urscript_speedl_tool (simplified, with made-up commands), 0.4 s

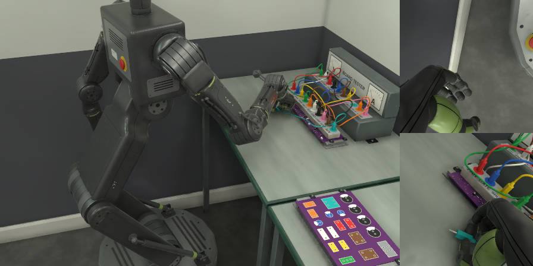R 310 873 1467, -13 98 17, 76 -1 65, 1, tips 18 34 105, 19 56 107, 6 44 67, -10 41 60, -21 40 54. L -486 1230 1415, -44 65 -62, -6 -71 -71, 36, tips 15 -21 124, 21 -72 126, 4 -73 125, -12 -73 122, -27 -75 109. Base. Camera 1668, 0 55 83, 100 1 0

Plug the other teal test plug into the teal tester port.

right: speedl(in_tool([0.001, 0.000, -0.001, 0.00, 0.00, 0.00]), a=5)
right: rq_move(255)
right: set_thumb([-0.005, -0.030, 0.016])
right: set_index([-0.007, 0.027, 0.018])
right: set_middle([0.000, 0.000, 0.001])
right: set_ring([0.000, 0.003, 0.003])
right: set_little([-0.001, 0.003, -0.001])
left: speedl(in_tool([0.000, 0.000, 0.000, 0.00, 0.00, 0.00]), a=5)
left: rq_move(158)
left: set_thumb([0.000, 0.000, 0.000])
left: set_index([0.000, 0.000, 0.000])
left: set_middle([0.000, 0.000, 0.000])
left: set_ring([0.000, 0.000, 0.000])
left: set_little([0.000, 0.000, 0.000])
set_base([0.000, 0.000, 0.000])
